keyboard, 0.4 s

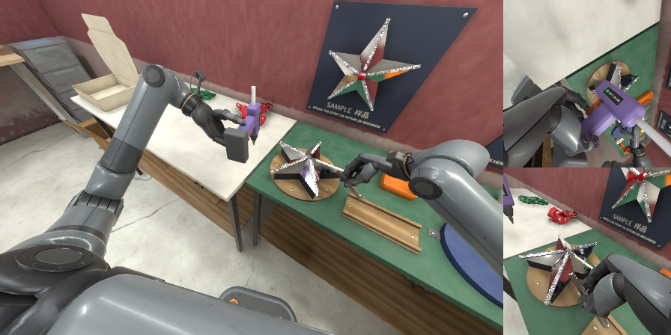R 291 410 310, -43 90 -6, 13 12 98, 3, tips 17 35 123, 24 55 125, 6 55 125, -13 49 120. L -28 288 400, 92 -3 -39, -6 -100 -6, 38, tips 17 -22 124, 27 -86 124, 6 -66 126, -14 -66 121. Base. Camera 1339, 0 75 66, 100 0 0

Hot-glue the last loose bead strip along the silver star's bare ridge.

R> d17 s13 i12 q10 l3 x3 L> x15
